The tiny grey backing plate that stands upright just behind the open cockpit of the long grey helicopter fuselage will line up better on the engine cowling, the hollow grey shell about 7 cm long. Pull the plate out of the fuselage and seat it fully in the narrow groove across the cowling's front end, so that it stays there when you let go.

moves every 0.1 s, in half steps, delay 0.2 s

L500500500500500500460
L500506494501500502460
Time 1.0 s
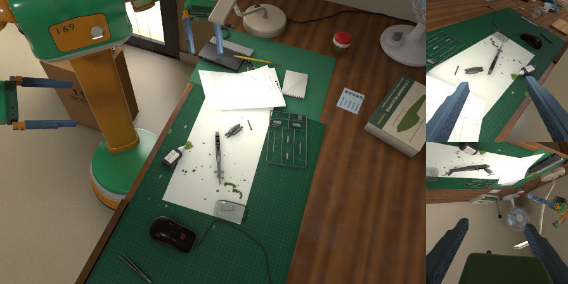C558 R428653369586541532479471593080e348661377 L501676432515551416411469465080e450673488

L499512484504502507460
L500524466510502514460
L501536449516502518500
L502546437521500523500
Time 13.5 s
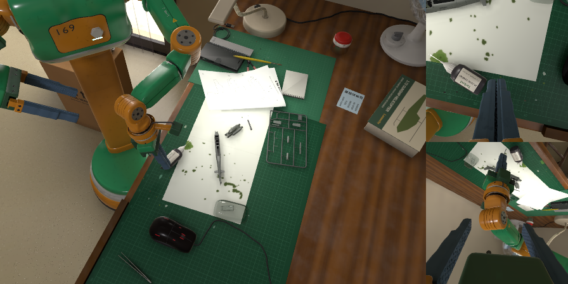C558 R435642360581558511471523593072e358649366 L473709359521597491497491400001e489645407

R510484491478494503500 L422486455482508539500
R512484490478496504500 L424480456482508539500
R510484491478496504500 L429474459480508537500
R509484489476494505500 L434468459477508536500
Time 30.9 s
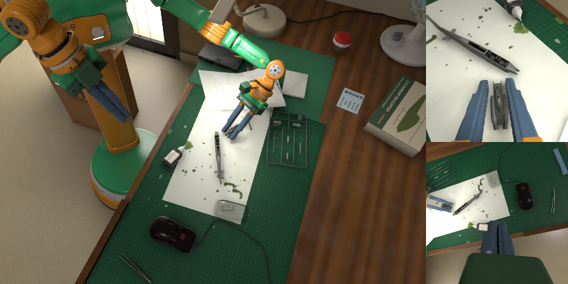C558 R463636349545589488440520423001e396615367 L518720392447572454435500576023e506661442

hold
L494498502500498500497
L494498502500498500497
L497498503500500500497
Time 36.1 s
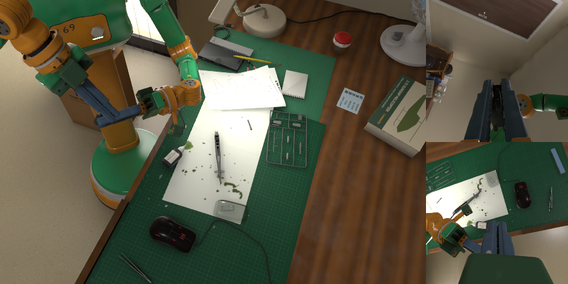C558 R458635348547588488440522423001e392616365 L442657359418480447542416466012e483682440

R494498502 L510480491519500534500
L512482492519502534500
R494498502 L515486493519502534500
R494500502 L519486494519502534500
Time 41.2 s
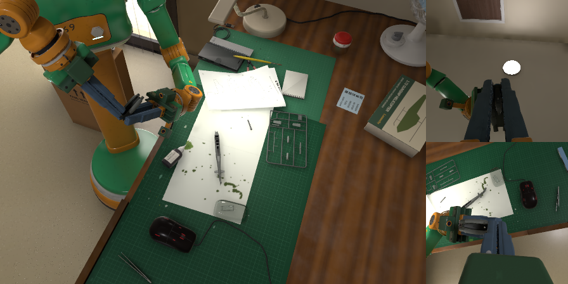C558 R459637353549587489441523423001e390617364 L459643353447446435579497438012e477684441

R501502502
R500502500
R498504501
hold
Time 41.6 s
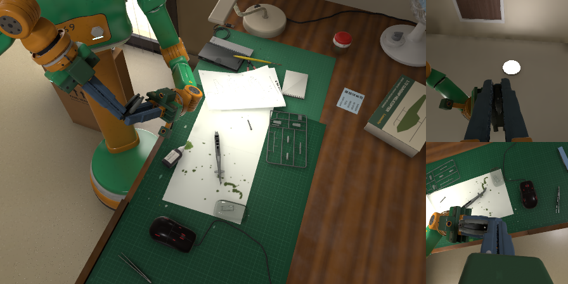C558 R460638353549587489441523423001e390617364 L459643353447446435579497438012e477684441

R499502502499500498500
hold
hold
R498500501500500500515
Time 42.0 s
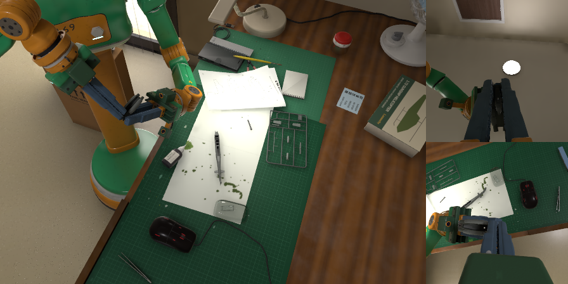C558 R460638353549587489441523422001e390618364 L459643353447446435579497438012e477684441

hold
R497500503
R497500503
hold
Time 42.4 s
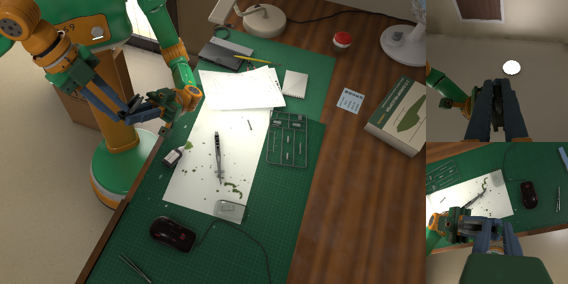C558 R460638352549586489441523422016e390618364 L459643353447446435579497438012e477684441

hold
R498492501 L498500501497502503500
R496486499 L496498501490502507500
R494482500 L496498499483500512500
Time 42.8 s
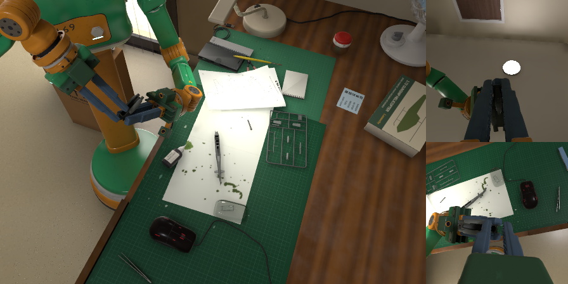C558 R459638353549586489441523422016e390618364 L459643353447445436578497438012e477684440

R494482500 L495498497480500516500
L493498498477500520500
L493498498475500520500
L495498497476502518500
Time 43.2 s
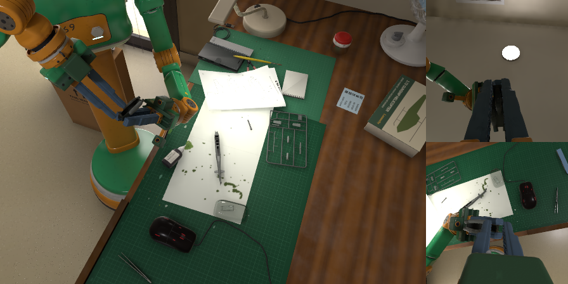C558 R459635352549586489441523422016e390616365 L459643352454430445579497438012e470684434

L496498499478502517500
L496496501481500514500
R499498502 L496498501488500510500
L498498501
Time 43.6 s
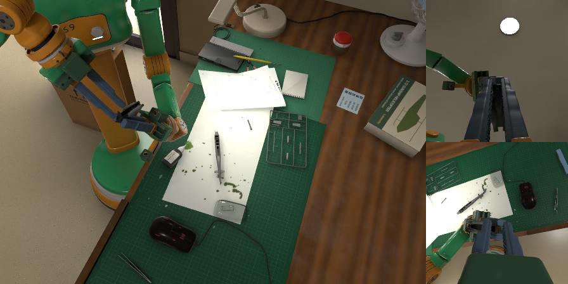C558 R459635352549586489441523422016e390616365 L458643352464416458579497438012e465680424

L499498502498500501500
L499498502500500500500
hold
hold
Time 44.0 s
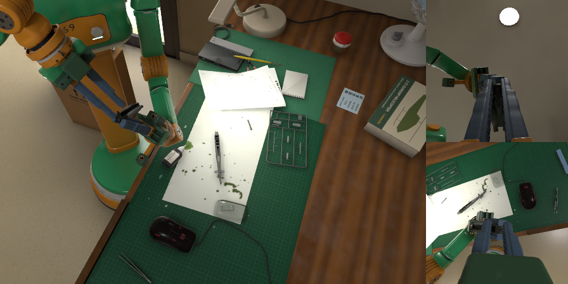C558 R459635352549586489441523422016e390616365 L458643352466414461579497438012e465679423

L501500504505500496500
R501500504 L501500504510500491500
R504502505 L502500506515500487500
R504502505 L502502508520500484500
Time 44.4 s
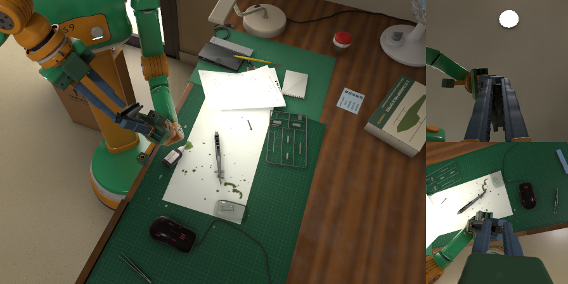C558 R459635352549586489441524422016e390616365 L458643351463417457578497438012e465681425

R504502507 L502502508523498480500e519518542
R504502507 L504500505525498480500
R504502505 L504500505523500480500
R503502503 L502500506522500483500
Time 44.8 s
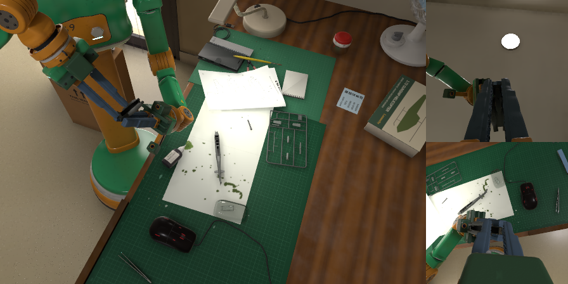C558 R460635353549586489441523422016e391616365 L459643352453432444579497438012e470684435

R501502504 L500500506519498486500
R499500504 L499500504512498490500
hold
hold
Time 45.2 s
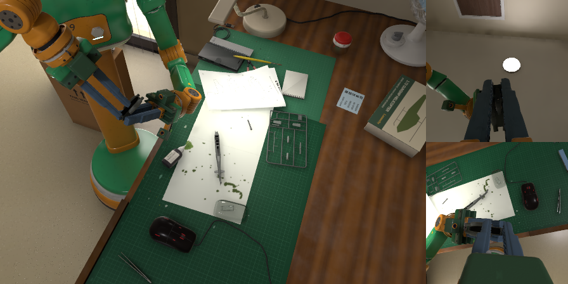C558 R461635353549586489441523422016e392616365 L459643353447445435579497438012e477684441

R498500501
hold
R499500502
R499502504
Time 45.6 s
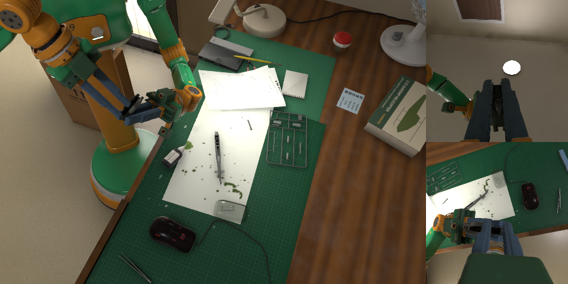C558 R461635353549586489441523422016e392616365 L459643353447446435579497438012e477684441

R499506504
R499506504
R499504504
R501504504
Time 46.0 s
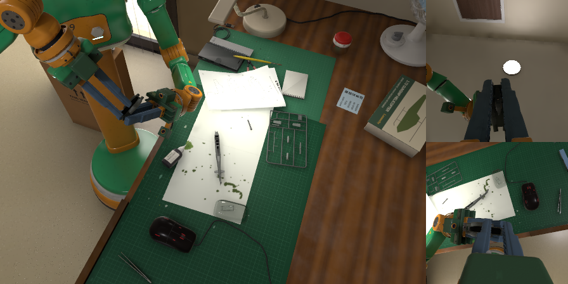C558 R461636354549586489441523422016e392616365 L459643353447445435579497438012e477684441

L499498502
R499504502
R499504502
hold
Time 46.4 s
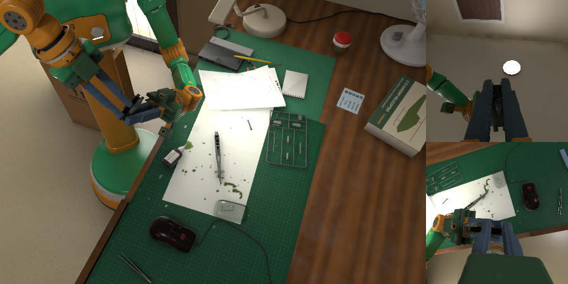C558 R462637354549586489441523422016e392616365 L459643353447446435579497438012e477684441

R499504502
hold
hold
R499502502
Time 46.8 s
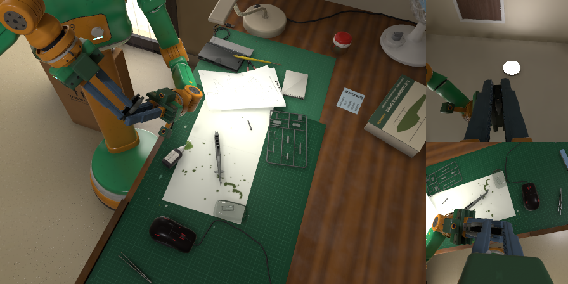C558 R462637354549586489441523422016e392617365 L459643353447446435579497438012e477684441

R499500502
R498496501
R498494501
R496492499
R493488498
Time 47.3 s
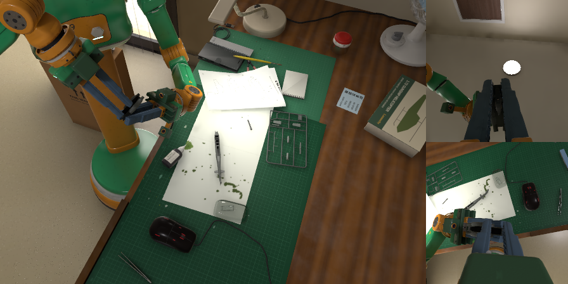C558 R462636354549586489441523422016e392616365 L459643353447446435579497438012e477684441

R490488495
R492492494
R494496495
hold
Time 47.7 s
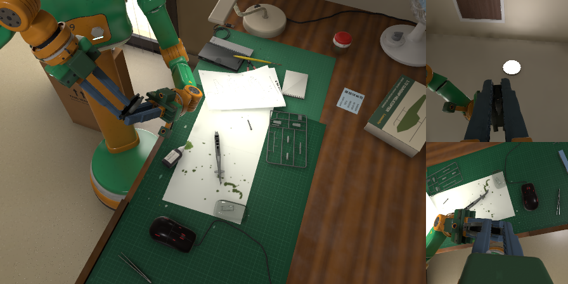C558 R460634353549586489441523422016e392615366 L459643353447445435579497438012e477684441

hold
hold
L500502494501498498500
L501504483505494496500
L505510469507490496500
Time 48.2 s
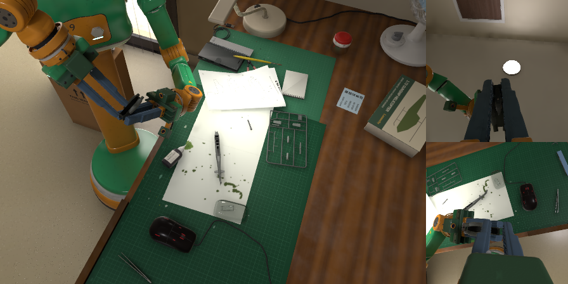C558 R460634352549586489441523422016e392615366 L459643353447446435579497438012e477684440

L510512455508484493500
L516516443512480492500
L523520437516476491500
L529524435516474491500
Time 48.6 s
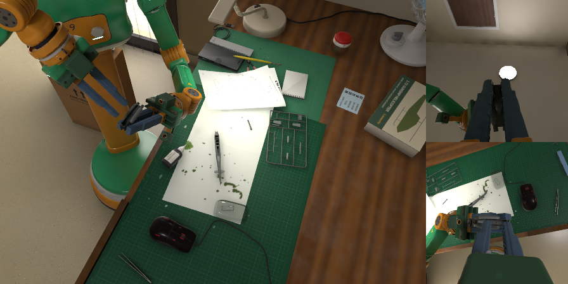C558 R460634352549586489441523422016e392615366 L461645345451451428584497445012e478683436

L533524438516472491500
L538524440519472492500
L542524444519472492500
L547526448517470495500
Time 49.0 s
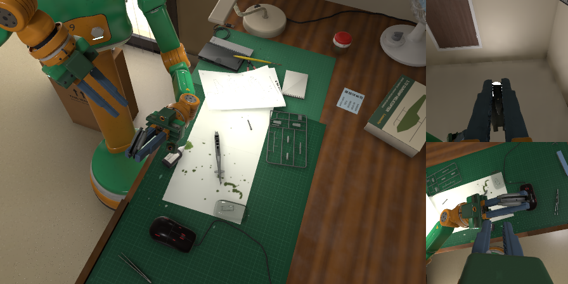C558 R460634352549586489441523422016e392615366 L468650331463462415592497461012e479680431

L548526452518470497500
L552528457518470497500
L557528460518470497500
L559528466518470497500
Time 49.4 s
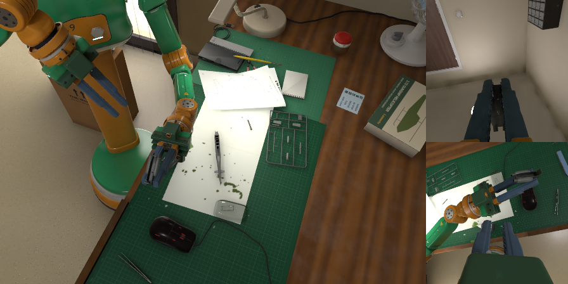C558 R460634352549586489441523422016e392615366 L477655319480474406598498480012e481677426

L560528470518470499500
L564528477518470499500e544454480
L568526482516470499500e542450479
L569528488517468501500
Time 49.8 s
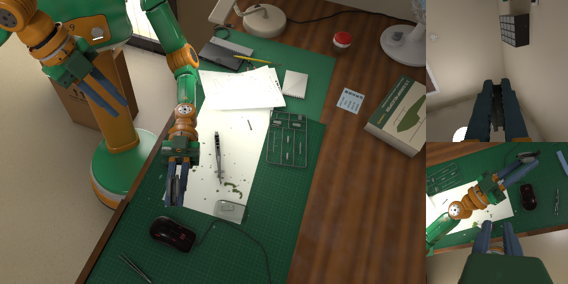C558 R460634352549586489441523422016e392615366 L488660312497484401600498497012e485672423

L569528492518468503500
R497500503 L566528499518468503500
L564528504516470504500
L561526509514470504500
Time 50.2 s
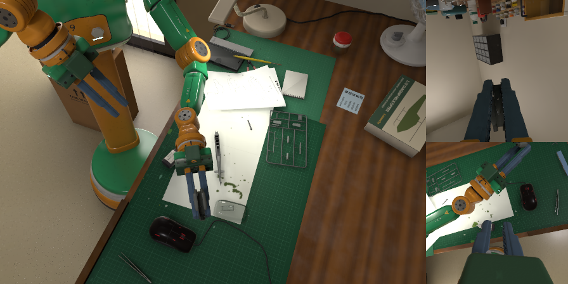C558 R460634352549586489441523422016e392615366 L504666309521498402598498521012e492662418

L563526515514468506500
L560526520514468506500
L557526524514468506500
L555526529512468507500
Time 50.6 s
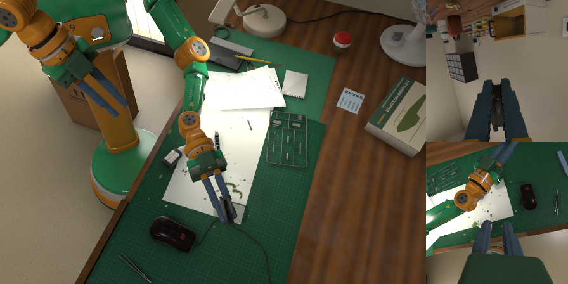C558 R460634352549586489441523422016e392615366 L518672310542509410591499542012e491660415

L552524534513468509500
L548524540513468509500
L547526544511466509500
L542526548509466510500
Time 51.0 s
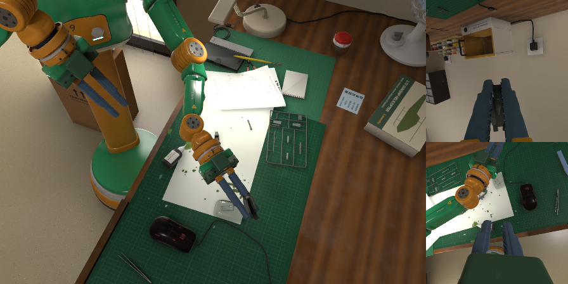C558 R460634352549586489441523422016e392615366 L529678316560520423579498561012e489659413

L538524551509466510500
L533524555509466510500
L527522556507466510500
L525522561507466510500
